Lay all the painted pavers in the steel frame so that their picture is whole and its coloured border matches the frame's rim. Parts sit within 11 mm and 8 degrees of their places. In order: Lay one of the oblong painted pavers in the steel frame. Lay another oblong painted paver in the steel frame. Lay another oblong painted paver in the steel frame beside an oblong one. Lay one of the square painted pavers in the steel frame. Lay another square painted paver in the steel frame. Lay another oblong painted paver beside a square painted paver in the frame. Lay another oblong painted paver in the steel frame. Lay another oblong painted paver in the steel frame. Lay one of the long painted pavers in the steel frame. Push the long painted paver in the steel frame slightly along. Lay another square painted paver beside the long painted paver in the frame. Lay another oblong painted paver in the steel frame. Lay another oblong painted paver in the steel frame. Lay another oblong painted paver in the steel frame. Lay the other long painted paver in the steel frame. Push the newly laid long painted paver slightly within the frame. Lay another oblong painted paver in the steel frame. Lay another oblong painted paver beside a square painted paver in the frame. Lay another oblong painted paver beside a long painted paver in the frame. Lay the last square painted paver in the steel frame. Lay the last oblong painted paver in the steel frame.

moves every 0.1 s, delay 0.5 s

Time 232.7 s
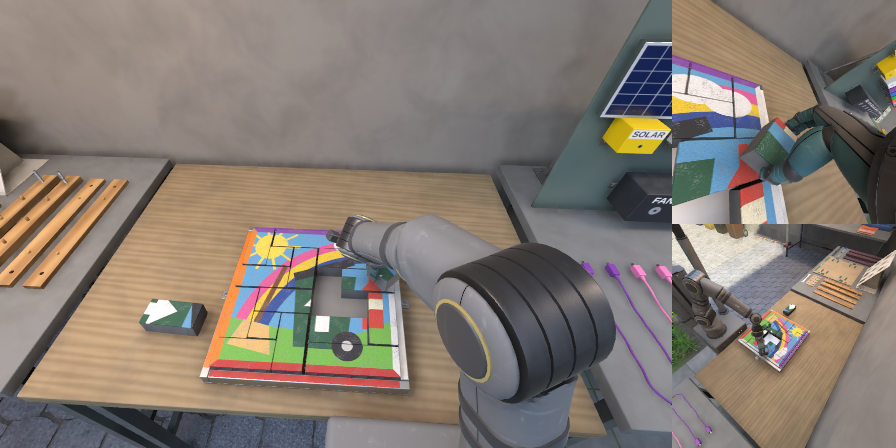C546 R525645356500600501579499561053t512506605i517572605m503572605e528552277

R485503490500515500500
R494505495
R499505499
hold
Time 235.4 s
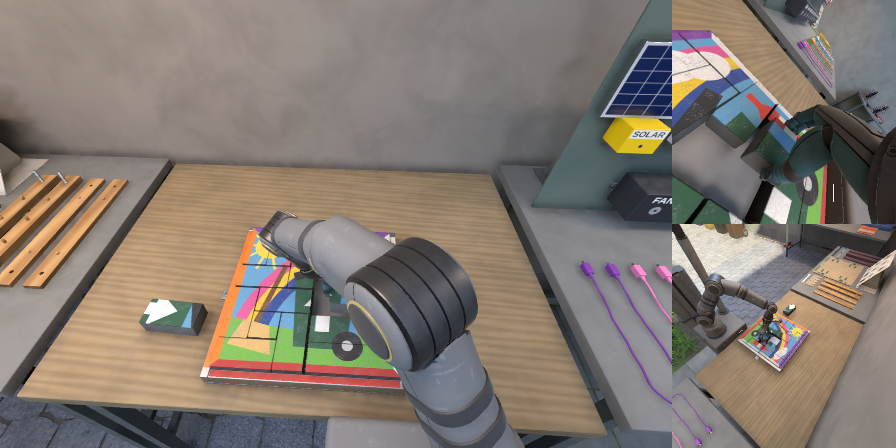C546 R504648342500600500600500491053t512506604i518572605m503572605e514561285

R501511500t501519498i500489499m500493499
Rt500506500i500496500m500498500
R501501500500500499500t500499500i500501500m500501500
R500498500500500498500t500499500i500501500m500501500
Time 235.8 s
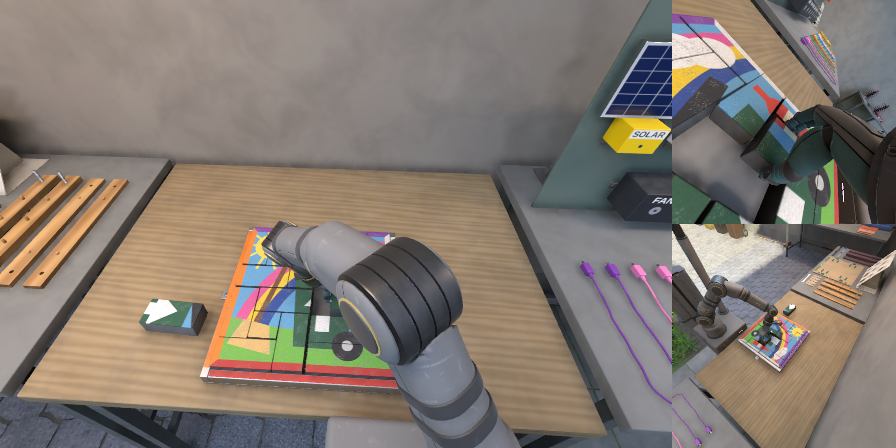C546 R504655342500600500600500490053t513506604i518572605m503572605e512563287

R500496500500500496500t500499500i500502500m500502500
R499493500500500491500t500498500i500502500m500503500
R500491500499500487500t500494500i500506500m500506500
R501490501499500485500t500496500i500505500m500504500
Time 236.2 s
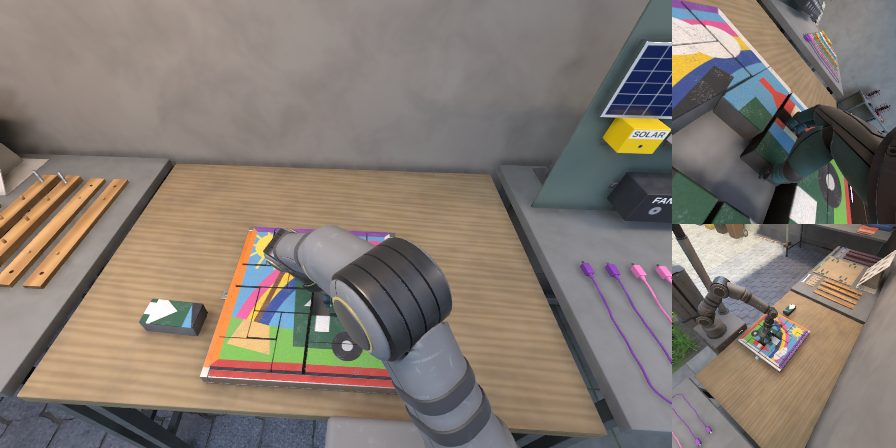C546 R504659342500600500600500490055t512505604i518572605m503573606e511565289

R504491500499500486500i500503500
R511493500500500490500
R517496499t500501500
R520499499
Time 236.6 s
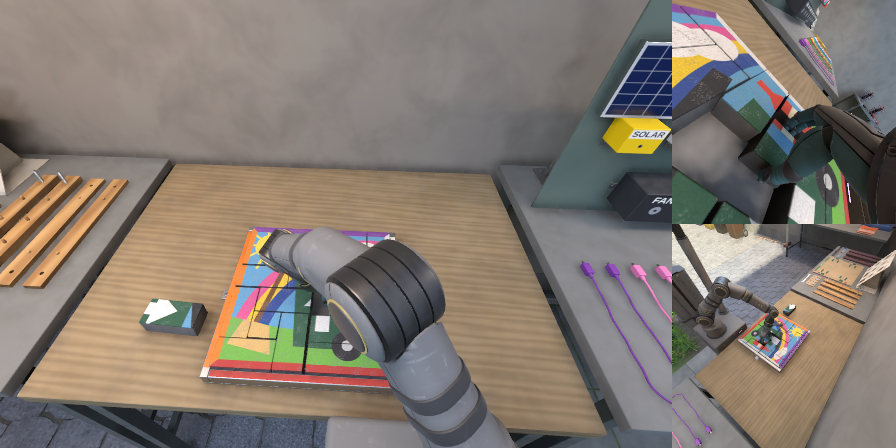C546 R503657342506600499599494490060t512503604i518575606m503575606e509566289

R519499499
R513500499t501503501
R508499500
R503498500
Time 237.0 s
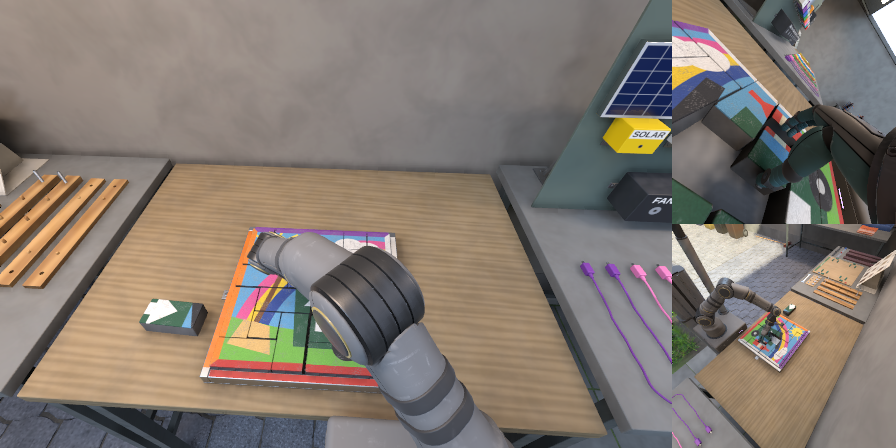C546 R505654342521598499597479490068t512498604i518579606m503579606e506569290

R500497501t500504500
R499497500t501505500
Rt501505500
Rt501505500
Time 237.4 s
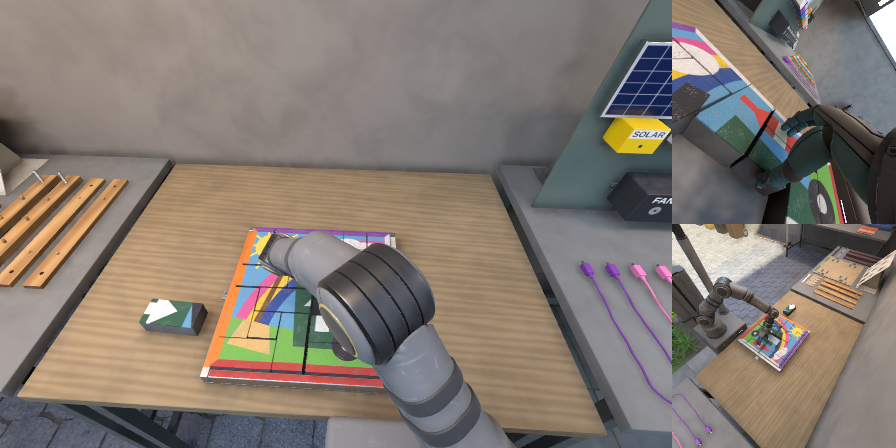C546 R511654342521598499597479490068t513498604i518579606m503579606e508567289

Rt500504500
hold
hold
R501494500t500501501i500502500m500502500
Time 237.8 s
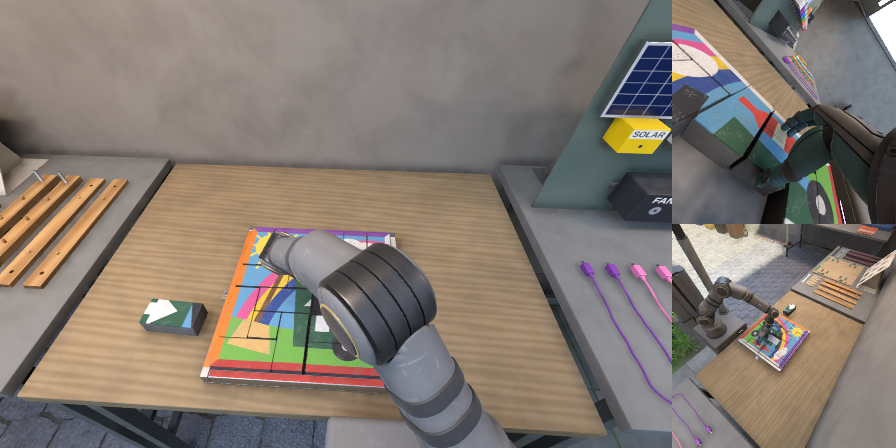C546 R511654342521598499597478490067t513499604i518579606m503579606e508567289

R499489500500499500500
R490483500500495501500t500501501
R478482499500490501500t500499500
R458485498499481503500
R441491496499473503500t500498500
R428497495499467505500t500498500
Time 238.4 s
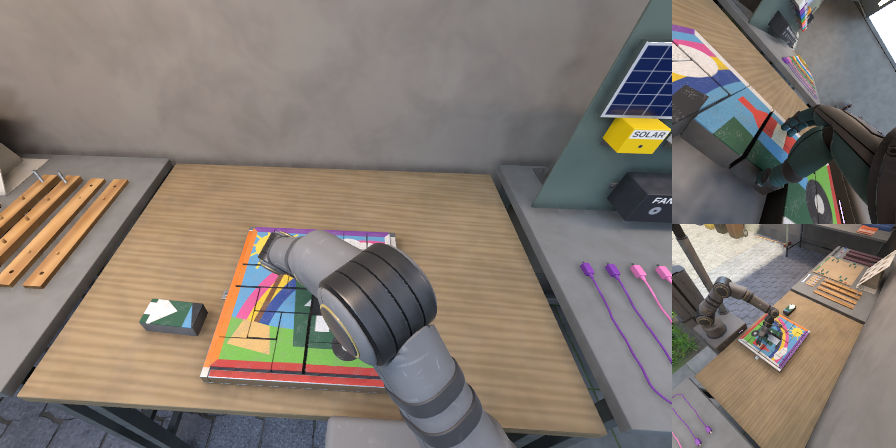C546 R510653342522598499597478490068t513500604i518580606m503579606e508567289

R422499495499464505500
R420500495498464505500
R419499496498463505500
R419500496497463505500
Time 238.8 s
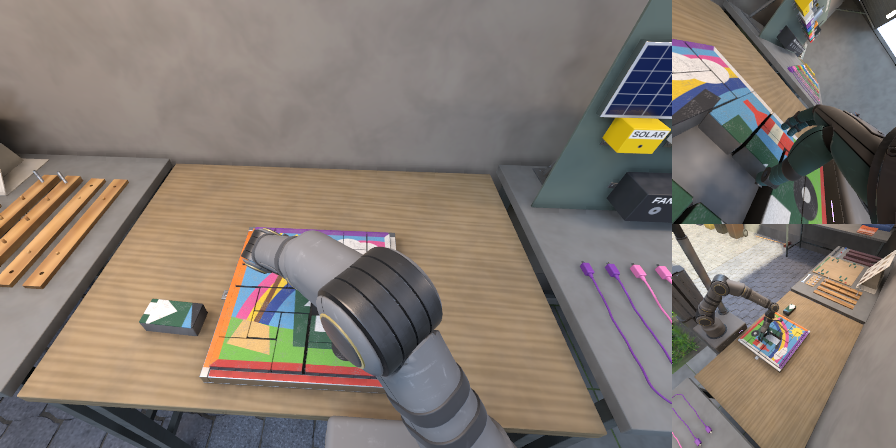C546 R504648342520598501598480500068t513500605i518581606m503580606e508565286

R419499496497463505500
R419499496496463504500
R419499496496463504500
R419500496496463504500
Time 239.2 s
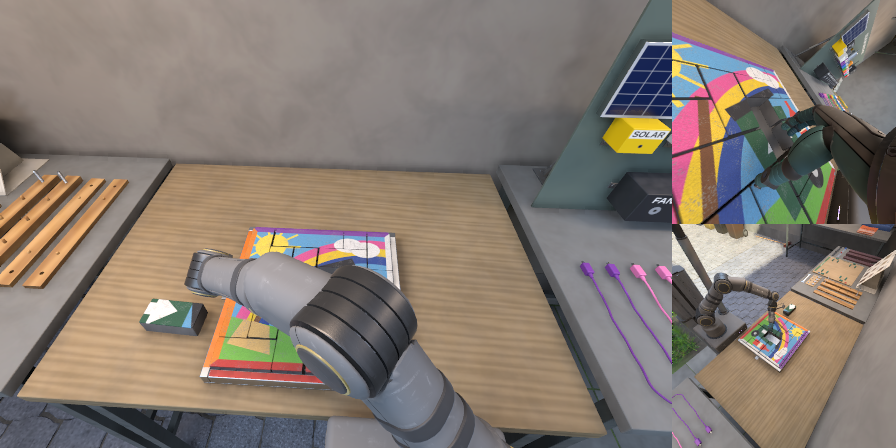C546 R479647341514599506591485537070t513498605i518581606m503580606e502566282

R421500497496464503500
R428500498496467503500
R437500498496471502500
R453503500497478502500
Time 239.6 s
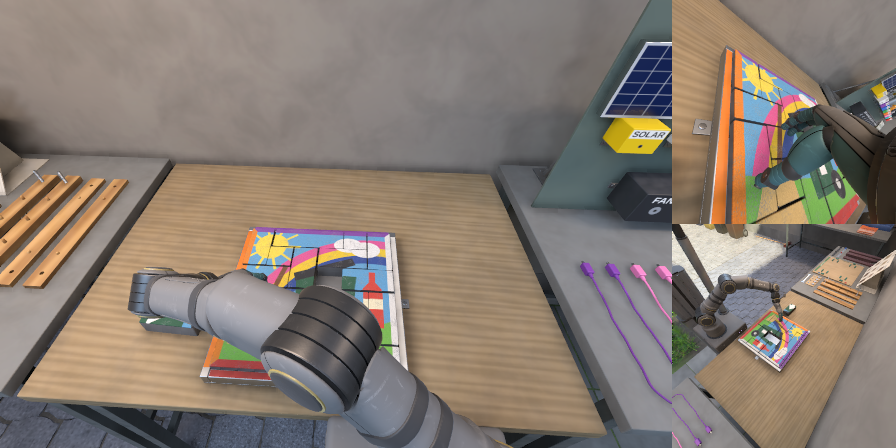C546 R449647339506600506565491576070t513498605i518581606m503580606e496572281

R468507500498484501500
R482510501499491501500
R492511500
R498508501
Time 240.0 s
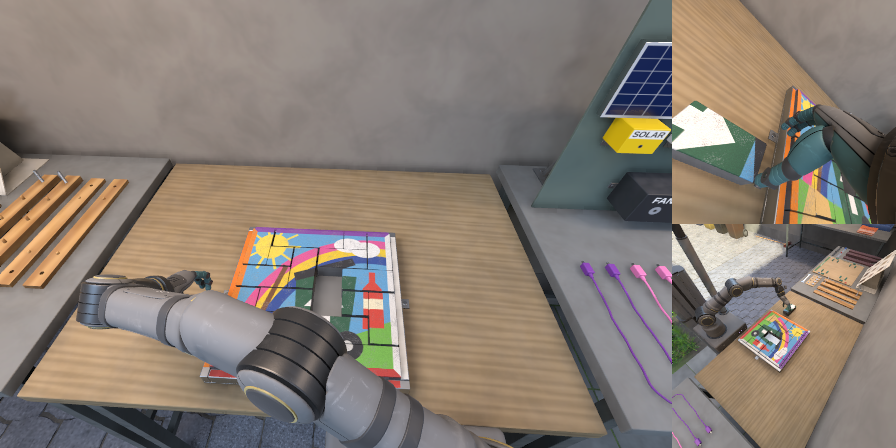C546 R423647338502600503530497595070t513498605i518581606m503580606e488582281

hold
R501501501
hold
R501500500
